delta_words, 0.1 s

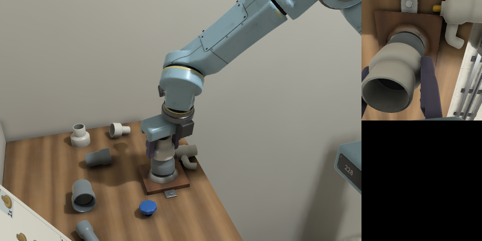R -19 537 777, -12 98 17, 84 1 55, 53. Base. Camera 625, 0 52 85, 100 0 0

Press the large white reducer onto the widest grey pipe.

R up 2 near 1 open 11 B500500500
